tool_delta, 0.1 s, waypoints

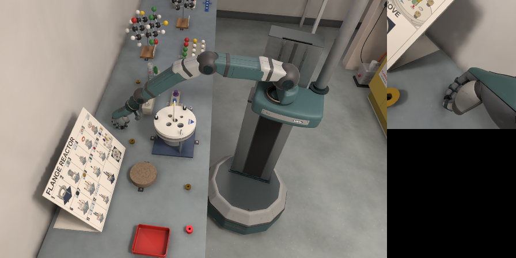R -304 1158 1034, 0 100 0, -100 0 3, 11, tips 15 33 124, 21 59 125, 4 60 125. Base. Camera 1173, 4 74 67, 100 -5 0

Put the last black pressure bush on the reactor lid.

R500499500499500500489t501506499i499496499m500498499 B500500501
